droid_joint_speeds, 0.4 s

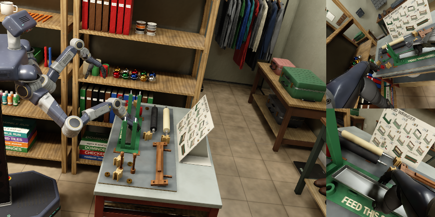R joints 40 62 -73 72 36 -64 59, 659 -235 46, 8 23 -97, 91 -41 -2, 50, tips 15 14 125, 24 80 126, 6 80 126, -11 43 56, -22 42 51. L joints -69 83 47 96 -72 -98 -17, 484 15 300, 0 0 -100, -100 0 0, 96, tips 15 12 123, 21 -106 124, 4 -106 125, -13 -107 122, -28 -104 102. Torso joints 533. Base. Camera 11 -1828 1114, 42 78 -46, 90 -40 14

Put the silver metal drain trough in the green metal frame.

[-0.03, 0.02, -0.01, -0.03, 0.00, -0.04, -0.01, 0.63, 0.000, 0.000, 0.000, 0.000, 0.000, 0.000, 0.000, 0.000, 0.000, 0.000, 0.000, 0.000, 0.000, 0.000, 0.000, 0.00, 0.00, 0.00, 0.00, 0.00, 0.00, 0.00, 0.00, 0.000, 0.000, 0.000, 0.000, 0.000, 0.000, 0.000, 0.000, 0.000, 0.000, 0.000, 0.000, 0.000, 0.000, 0.000, 0.000, 0.000, 0.000, 0.000]
